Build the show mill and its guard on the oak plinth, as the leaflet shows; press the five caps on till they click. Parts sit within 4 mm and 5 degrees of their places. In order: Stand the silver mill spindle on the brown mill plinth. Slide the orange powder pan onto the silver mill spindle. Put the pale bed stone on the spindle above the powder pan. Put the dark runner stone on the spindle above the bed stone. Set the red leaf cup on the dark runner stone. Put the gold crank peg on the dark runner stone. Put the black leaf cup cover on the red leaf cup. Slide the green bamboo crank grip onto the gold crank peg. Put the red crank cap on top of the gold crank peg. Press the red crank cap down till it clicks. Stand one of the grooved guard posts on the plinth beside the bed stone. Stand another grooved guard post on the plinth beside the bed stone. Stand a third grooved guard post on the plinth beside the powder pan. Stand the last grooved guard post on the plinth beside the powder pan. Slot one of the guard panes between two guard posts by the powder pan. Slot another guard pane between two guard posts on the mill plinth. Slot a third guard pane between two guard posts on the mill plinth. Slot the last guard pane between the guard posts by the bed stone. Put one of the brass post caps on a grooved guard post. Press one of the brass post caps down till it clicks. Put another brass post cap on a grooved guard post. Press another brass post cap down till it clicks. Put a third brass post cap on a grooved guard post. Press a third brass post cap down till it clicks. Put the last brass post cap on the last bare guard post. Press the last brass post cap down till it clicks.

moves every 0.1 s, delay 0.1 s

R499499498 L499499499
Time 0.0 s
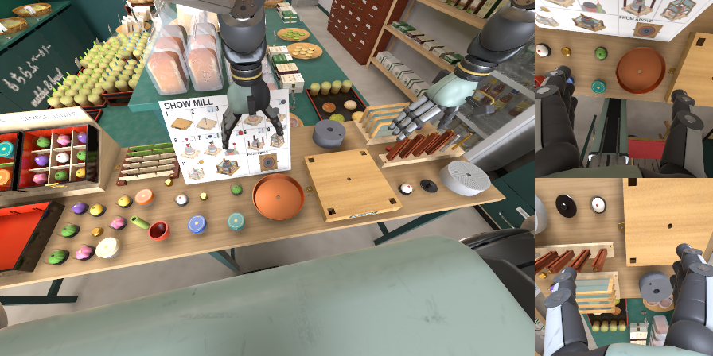C557 R612589357500600500402500481126t500425645i523574647m500574647r477574647e622502283 L492584345500600500598500519126t500576645i523426647m500426647r477426647e435493295

R499497499 L499498499
R499493499e499495503 L499494498e502496501
R499488499e499489502 L499488498e501489501
R499483498e499483502 L499483498e501484502
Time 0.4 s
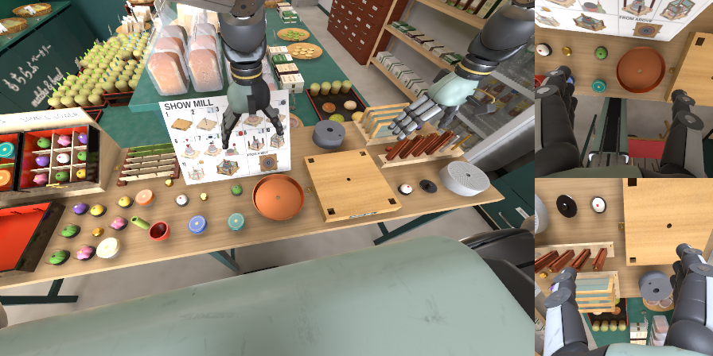C557 R612588357499600500402500481126t500425645i523574647m500574647r477574647e622502283 L492584345500600500598500519126t500576645i523426647m500426647r477426647e435494294

R499478498e499480502 L499479498e502481501
R499473498e498477502 L499474499e503478500
R499473498e498477502 L499474499e503478500
R499475499e498477502 L499475499e502479500
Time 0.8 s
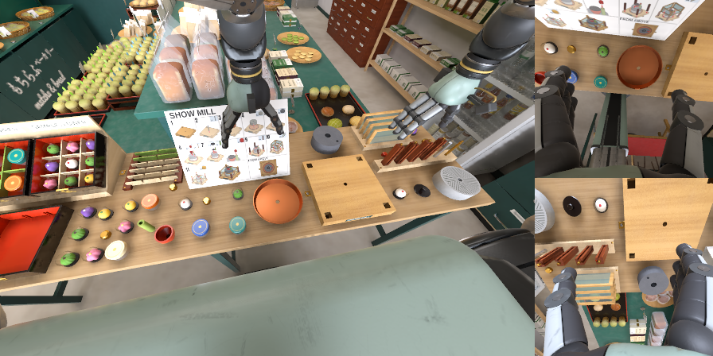C557 R612587357500600500402500481126t500425645i523574647m500574647r477574647e622503283 L492583345500600500598500519126t500576645i523426647m500426647r477426647e435494294

R499478499e498479503 L499478498e502480501
R499478498e499479503 L499478498e502480501
R499478498e499479502 L499478499e502480501
R499479498e499480502 L499479499e502480501
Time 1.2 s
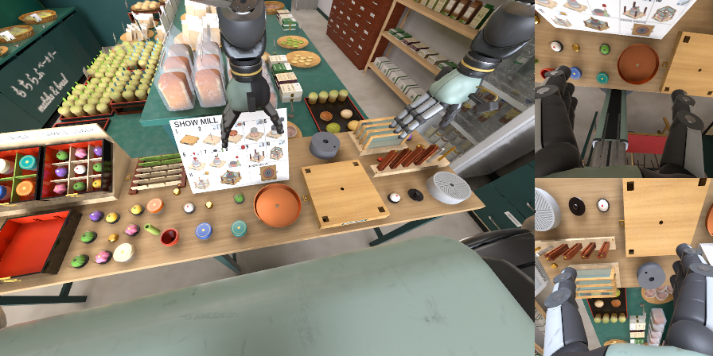C557 R612587357500600500402500481126t500425645i523574647m500574647r477574647e622502283 L492582345500600500598500519126t500576645i523426647m500426647r477426647e435494294

R499479498e499480503 L499480498e502481501
R499478499e499480503 L499479498e502481501
R499479499e499480503 L499479498e502481501
R499479498e499480503 L499479499e502481501
